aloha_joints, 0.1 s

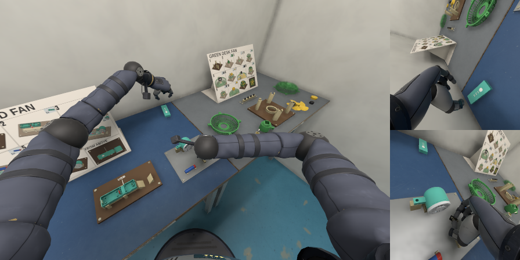R joints 70 27 -88 120 32 -99 106, 475 -41 6, 6 9 -99, 96 -26 3, 2, tips 17 34 106, 18 58 108, 6 45 63, -10 42 57, -21 41 51. L joints 79 23 -63 54 78 -58 -54, 767 142 119, 43 16 -89, -35 94 0, 29, tips 15 -16 124, 15 -77 125, 6 -44 74, -10 -40 66, -22 -39 59. Torso joints 591. Base. Camera 131 -3 503, 70 -3 -72, -4 -100 0
[1.387, 0.394, -1.108, 0.941, 1.366, -1.009, -0.938, 0.30, 0.015, -0.016, 0.124, 0.015, -0.077, 0.125, 0.006, -0.044, 0.074, -0.010, -0.040, 0.066, -0.022, -0.039, 0.059, 1.219, 0.468, -1.537, 2.100, 0.558, -1.725, 1.849, 0.02, 0.017, 0.034, 0.106, 0.018, 0.058, 0.108, 0.006, 0.045, 0.063, -0.010, 0.042, 0.057, -0.021, 0.041, 0.051, 0.591, 0.000, 0.000, 0.000]

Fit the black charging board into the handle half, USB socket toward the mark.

[1.387, 0.394, -1.108, 0.941, 1.365, -1.008, -0.939, 0.30, 0.015, -0.016, 0.124, 0.015, -0.076, 0.125, 0.007, -0.044, 0.074, -0.010, -0.040, 0.066, -0.021, -0.039, 0.059, 1.257, 0.465, -1.485, 2.128, 0.619, -1.771, 1.827, 0.00, 0.018, 0.036, 0.105, 0.019, 0.053, 0.106, 0.006, 0.045, 0.063, -0.010, 0.042, 0.057, -0.021, 0.041, 0.051, 0.591, 0.000, 0.000, 0.000]
